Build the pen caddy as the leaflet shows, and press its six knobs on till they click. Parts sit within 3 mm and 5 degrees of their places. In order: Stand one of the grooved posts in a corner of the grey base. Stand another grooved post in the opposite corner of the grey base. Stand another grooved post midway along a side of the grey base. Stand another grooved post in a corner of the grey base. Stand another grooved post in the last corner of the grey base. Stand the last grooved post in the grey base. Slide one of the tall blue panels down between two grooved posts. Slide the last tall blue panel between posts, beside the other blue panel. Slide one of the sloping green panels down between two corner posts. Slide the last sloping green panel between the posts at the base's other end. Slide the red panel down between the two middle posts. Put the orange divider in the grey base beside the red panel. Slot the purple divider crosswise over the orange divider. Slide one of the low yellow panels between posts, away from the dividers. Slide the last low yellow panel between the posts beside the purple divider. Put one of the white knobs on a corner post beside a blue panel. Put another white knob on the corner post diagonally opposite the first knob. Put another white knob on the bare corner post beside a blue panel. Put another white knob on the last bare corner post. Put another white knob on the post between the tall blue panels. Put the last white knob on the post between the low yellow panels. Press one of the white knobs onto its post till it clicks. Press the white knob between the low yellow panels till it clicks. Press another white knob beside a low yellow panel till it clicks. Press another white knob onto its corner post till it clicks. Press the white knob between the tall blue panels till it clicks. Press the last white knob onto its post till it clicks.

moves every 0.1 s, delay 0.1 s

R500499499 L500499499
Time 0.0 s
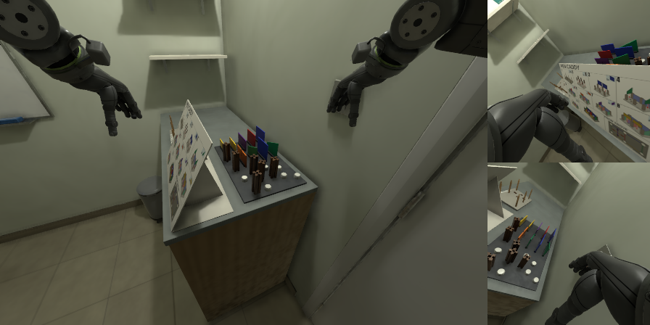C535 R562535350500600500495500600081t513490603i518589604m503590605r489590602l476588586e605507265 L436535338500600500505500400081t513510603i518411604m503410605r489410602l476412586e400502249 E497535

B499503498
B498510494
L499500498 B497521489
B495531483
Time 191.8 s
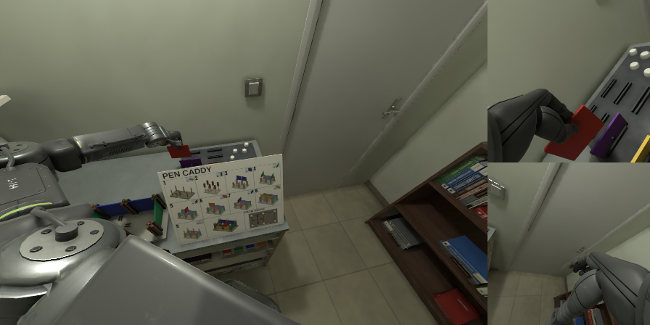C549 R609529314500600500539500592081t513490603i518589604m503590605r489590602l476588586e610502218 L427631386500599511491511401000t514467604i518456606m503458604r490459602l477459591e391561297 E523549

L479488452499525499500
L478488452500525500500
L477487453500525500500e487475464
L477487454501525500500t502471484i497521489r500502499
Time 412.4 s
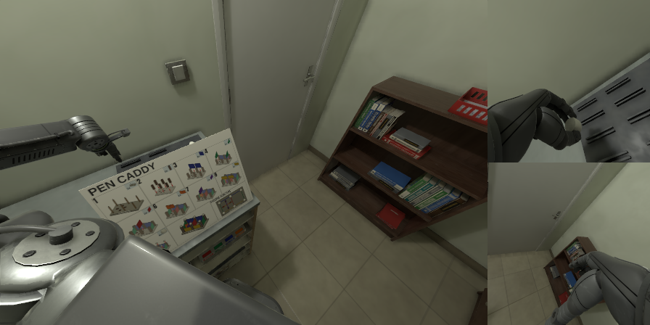C549 R609529314500600500539500592081t513489603i518589604m503590605r490590602l476588586e612502217 L385612354500600500571500430018t512478604i520448606m505446604r491464547l482465543e384540274 E523549

B461502569
B465502562
B471502553
B478502541
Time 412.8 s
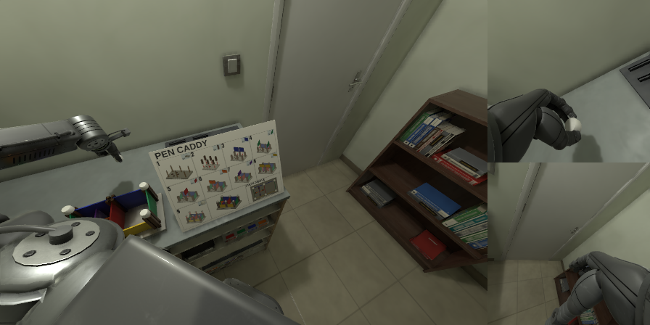C548 R610529314500600500539500592081t513489603i518589604m503590605r490590602l476588586e612502219 L385612354500600500571500430018t512478604i520448606m505446604r491464547l482465543e384541273 E523549

B485501527
B493501513
hold
hold
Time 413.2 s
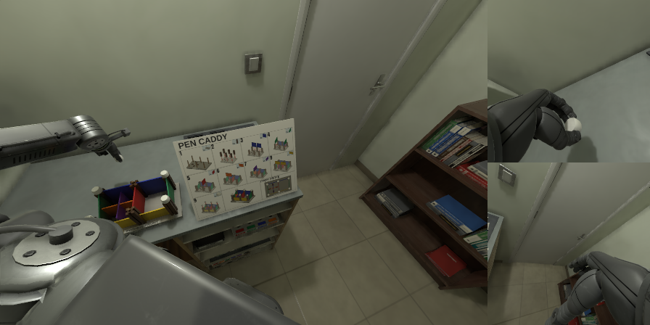C548 R610529314500600500539500592081t513489603i518589604m503590605r490590602l476588586e611502220 L385612354500600501571501430018t512478604i520448606m505446604r491464547l482465543e382541270 E523549

hold
hold
hold
hold
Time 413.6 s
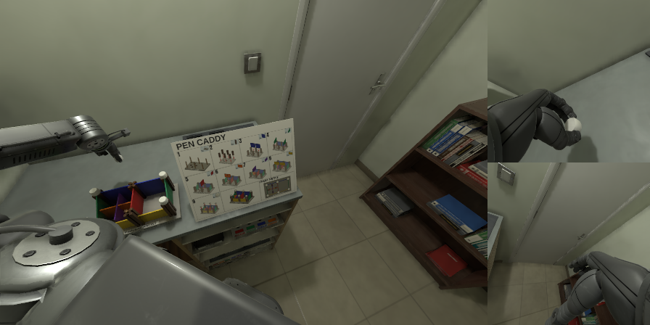C549 R609530314500600500539500592081t513489603i518589604m503590605r490590602l476588586e610502219 L385612354499600500571500430018t512478604i520448606m505446604r491464547l482465543e381540269 E523549

hold
hold
L506498493500501500500
L512497484500502500500
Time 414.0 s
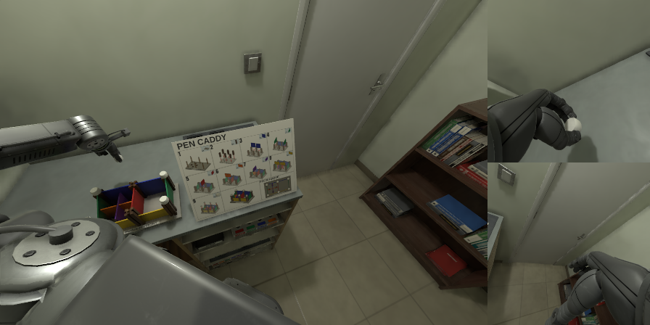C548 R609530314500600500539500592081t513489603i518589604m503590605r490590602l476588586e610502219 L385612354500600500571500430018t512478604i520448606m505446604r491464547l482465543e381541269 E523549

L521495471500504500500
L529494462500505500500
L536493454500506500500
L538495452500507499500
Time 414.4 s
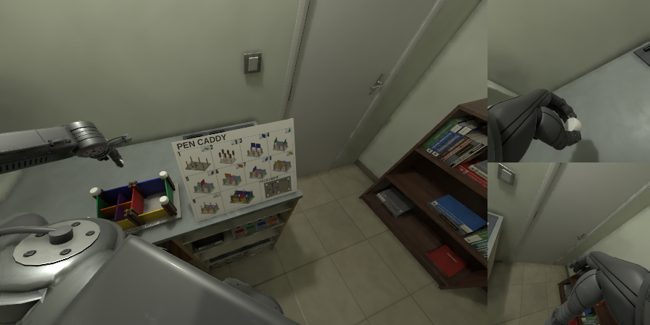C548 R609529314500600500539500592081t513489603i518589604m503590605r490590602l476588586e610502219 L392611345499600501568501427018t512478604i520448606m505446604r491464547l482465543e381537264 E523549

L532504460499506499500
L523513471499504499500
L513520483
L506519492t501482494m500506498
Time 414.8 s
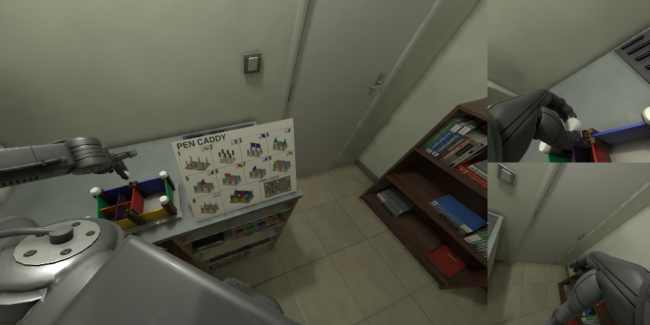C548 R610530314500600500539500592081t513489603i518589604m503590605r490590602l476588586e610502219 L401612334499600500563501423018t512478604i520448606m505446604r491464547l482465543e381534257 E523549

L502514497
hold
hold
hold
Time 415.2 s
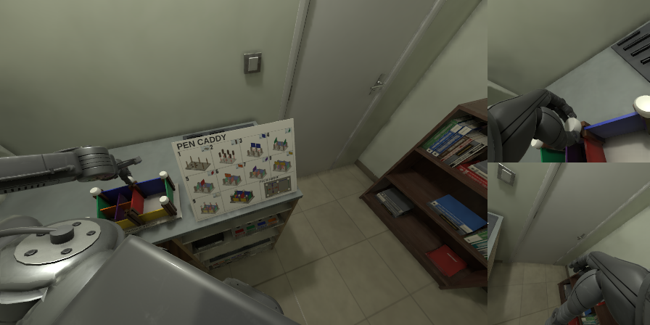C549 R609530314500600500539500592081t513489603i518589604m503590605r490590602l476588586e610502219 L402617332500600500563500422018t511477604i520448606m505446605r491464547l482465543e381535258 E523549

hold
hold
L500501499501501500500
L500503499502501499500
L500504499
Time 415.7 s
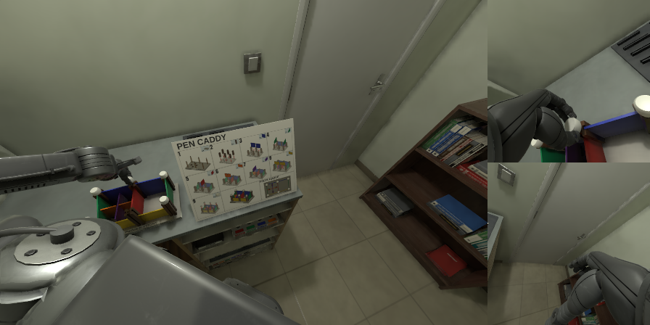C548 R609530314500600500539500592081t513489603i518589604m503590605r490590602l476588586e610502219 L402617332500600500563500422018t511477604i520448606m505446605r491464547l482465543e381535259 E523549

L500505499502500500500t504482495i498511496
L500505499
L500504499
L500503499
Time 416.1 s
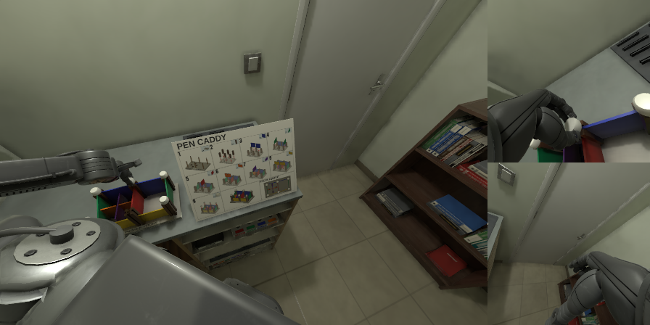C548 R609530314500600500539500592081t513489603i518589604m503590605r490590602l476588586e610502219 L402619333500600502563501422018t512477604i520448606m505446605r491464547l482465543e381535259 E523549

hold
hold
hold
hold
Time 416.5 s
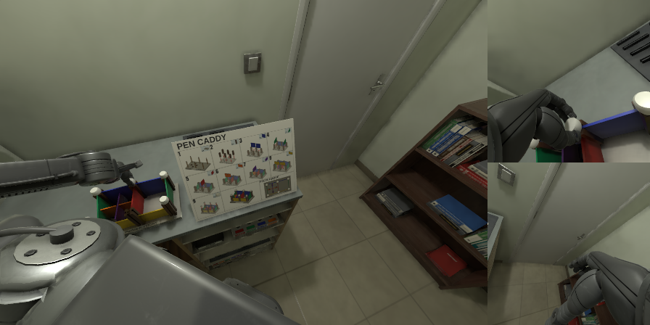C548 R609530314500600500539500592081t513489603i518589604m503590605r490590602l476588586e610502219 L402620333500600502563502422018t512477604i520448606m505446605r491464547l482465543e381536259 E523549

L500500499501500499500t501491498i499506498m500503499
L500501499t500501500i500501500m500501500
Li500499500m500499500
L500499498t500501500i500498500m500498500
